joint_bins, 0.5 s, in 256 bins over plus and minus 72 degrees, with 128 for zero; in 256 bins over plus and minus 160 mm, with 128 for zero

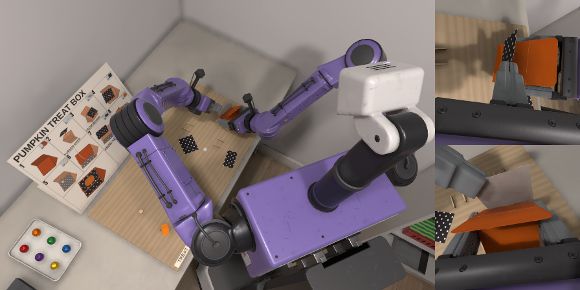R joints 113 15 41 119 5 60 108, 507 -20 93, 72 27 -64, 35 -94 0, 77. L joints 118 18 30 89 32 -45 115, 533 23 133, -4 -73 -69, -86 -32 39, 0. Torso joints 815. Base. Camera -41 332 1074, 40 -24 -88, -37 -92 8

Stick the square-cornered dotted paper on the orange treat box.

128 128 128 128 128 128 128 192 126 128 128 126 131 122 133 0 128 128 128 128
